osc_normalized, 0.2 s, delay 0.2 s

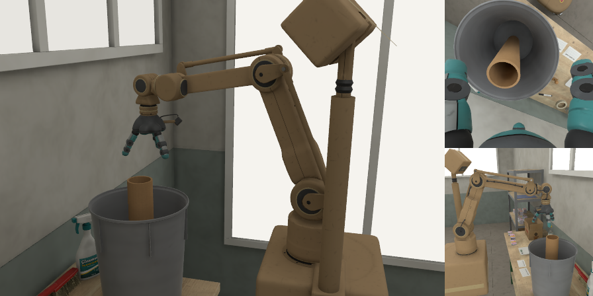R 592 -147 1489, 0 0 -100, 0 100 0, 133, tips 0 -81 120, 70 40 119, -69 40 120. Camera -6 1228 1881, 24 -94 -25, -97 -25 1

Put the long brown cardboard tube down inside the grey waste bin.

done
